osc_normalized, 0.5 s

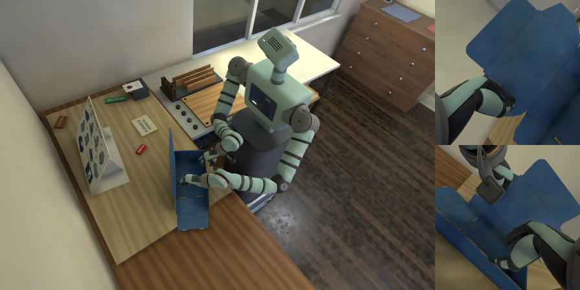R 455 47 945, 9 -5 -99, 86 -49 10, 26, tips 13 20 104, 18 59 105, 4 58 105. L 616 83 957, 36 -31 -88, -67 58 -47, 0, tips 13 -40 102, 19 -46 105, 3 -39 104. Base. Camera 919 601 2050, -42 -45 -79, -80 59 9

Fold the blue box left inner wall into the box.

[0.025, -0.001, -0.376, -0.005, -0.005, -0.001, 0.57, -0.004, 0.026, 0.000, 0.000, -0.025, 0.000, 0.000, -0.026, 0.001, -0.369, 0.311, -0.237, 0.001, -0.001, -0.098, 1.00, 0.000, 0.000, 0.000, 0.000, 0.000, 0.000, 0.000, 0.000, 0.000, 0.000, 0.000, 0.000]
